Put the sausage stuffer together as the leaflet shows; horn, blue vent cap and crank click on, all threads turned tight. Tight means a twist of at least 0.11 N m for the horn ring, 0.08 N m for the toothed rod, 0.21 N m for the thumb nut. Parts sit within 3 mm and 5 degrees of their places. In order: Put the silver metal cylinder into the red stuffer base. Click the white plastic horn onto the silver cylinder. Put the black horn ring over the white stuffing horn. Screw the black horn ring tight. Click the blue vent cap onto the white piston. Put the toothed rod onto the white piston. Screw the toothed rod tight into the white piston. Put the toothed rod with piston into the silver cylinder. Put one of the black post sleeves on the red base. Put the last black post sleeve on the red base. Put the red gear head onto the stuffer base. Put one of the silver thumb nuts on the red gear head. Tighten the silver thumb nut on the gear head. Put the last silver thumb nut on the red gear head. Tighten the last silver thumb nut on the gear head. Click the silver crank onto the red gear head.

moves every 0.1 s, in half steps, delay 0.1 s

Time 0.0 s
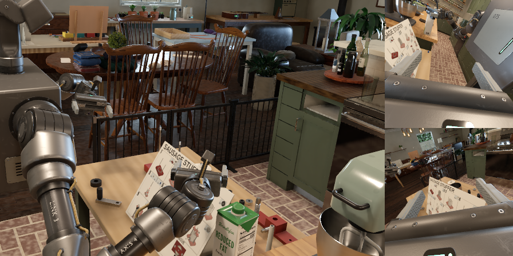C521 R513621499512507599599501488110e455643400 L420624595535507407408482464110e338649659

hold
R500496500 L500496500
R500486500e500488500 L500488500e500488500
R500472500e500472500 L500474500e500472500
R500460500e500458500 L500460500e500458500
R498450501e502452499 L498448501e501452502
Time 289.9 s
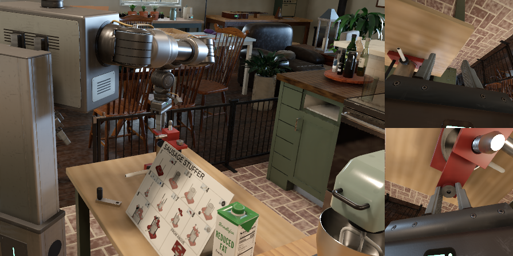C521 R475661664500600500446500416029e510568621 L381671638540587530440500580056e299606659

R499502498500626500500e499496502
R499502498500628500500
R499502498500624500500e499496502
R499502498500606500500
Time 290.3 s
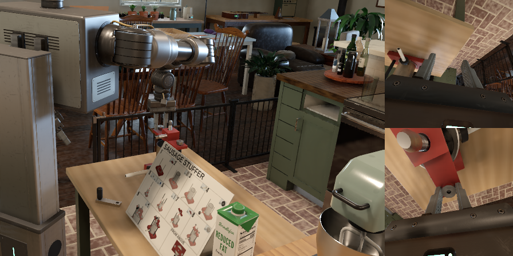C521 R475661664500600500401500483029e510569621 L381671638540587530440500580056e299607659

R499502498499578498500
R499502498500544500500
R499500498500518500500
hold
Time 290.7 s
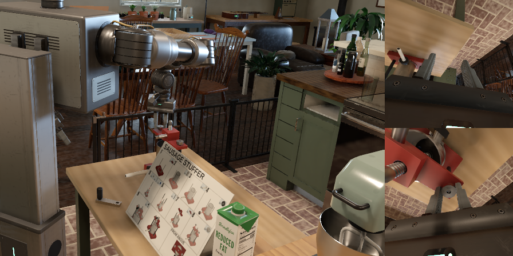C521 R475661664500600500402500519029e510569620 L381671638540587530440500580056e299607659

hold
R499500498500500500512
hold
hold
R500500500
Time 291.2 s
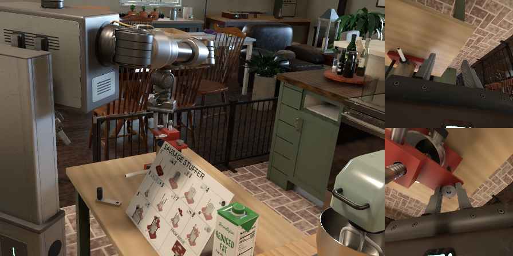C521 R475662664500600500402500520041e510570620 L381671638540587530440500580056e299607659

R500500500500496500500
R500500500500476500500
R500500500500450500500
R501500502500418500500e494476508
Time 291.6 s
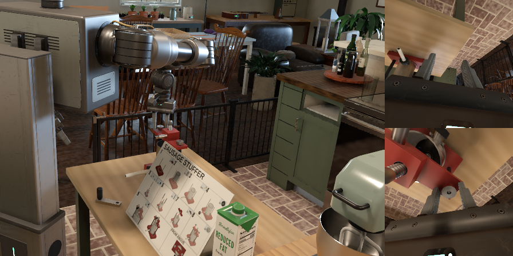C521 R475662664500600500401500510041e510569620 L381671638540587530440500580056e299607659

R501500502500392500500
R500498500500376500500
R499498498500372500500
R500500500500372500500e491468507
